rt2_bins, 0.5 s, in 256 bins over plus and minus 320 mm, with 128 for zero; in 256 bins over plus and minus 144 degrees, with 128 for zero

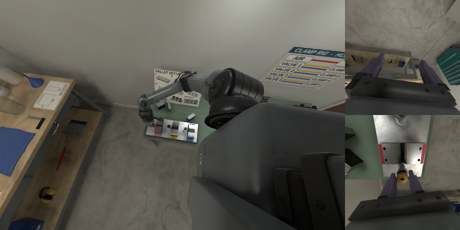R 377 -292 125, 0 0 -100, -19 98 0, 34. L 337 423 304, 36 22 -91, -14 97 18, 94. Base. Head -80 69. Camera 170 -55 998, 6 -36 -93, -98 -17 0

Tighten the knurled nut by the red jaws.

0 128 128 128 128 128 183 164 128 128 128 128 128 128 0 128 128 128 128 128
